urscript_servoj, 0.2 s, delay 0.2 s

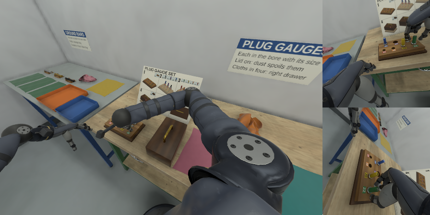R joints 74 41 -85 117 36 -97 75, 521 -173 966, -1 -25 -97, 99 -10 2, 14, tips 15 26 124, 15 68 125, 6 43 73, -10 40 64, -22 39 59. L joints 69 24 -71 61 99 -59 -20, 637 48 944, -24 -23 -94, -62 78 -3, 96, tips 15 12 123, 21 -106 124, 4 -106 125, -13 -107 122, -28 -104 102. Torso joints 733. Base. Head -41 41. Camera 113 -56 1452, 56 -50 -66, -66 -75 0
servoj([1.2840, 0.7082, -1.4901, 2.0475, 0.6301, -1.6859, 1.3018]) # right
rq_move(217) # right
set_thumb([0.015, 0.026, 0.124]) # right
set_index([0.015, 0.068, 0.125]) # right
set_middle([0.006, 0.043, 0.073]) # right
set_ring([-0.010, 0.040, 0.064]) # right
set_little([-0.022, 0.039, 0.059]) # right
servoj([1.2103, 0.4120, -1.2369, 1.0584, 1.7332, -1.0220, -0.3519]) # left
rq_move(0) # left
set_thumb([0.015, 0.012, 0.123]) # left
set_index([0.021, -0.106, 0.124]) # left
set_middle([0.004, -0.106, 0.125]) # left
set_ring([-0.013, -0.107, 0.122]) # left
set_little([-0.028, -0.104, 0.102]) # left
set_torso([0.733])
set_base([0.000, 0.000, 0.0000])
set_head([-0.7216, 0.7225])

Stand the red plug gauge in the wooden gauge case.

servoj([1.3107, 0.7109, -1.4621, 2.0610, 0.6671, -1.7147, 1.2848]) # right
rq_move(218) # right
set_thumb([0.015, 0.026, 0.125]) # right
set_index([0.015, 0.067, 0.126]) # right
set_middle([0.006, 0.043, 0.074]) # right
set_ring([-0.010, 0.040, 0.066]) # right
set_little([-0.021, 0.039, 0.059]) # right
set_base([0.000, 0.000, -0.0001])
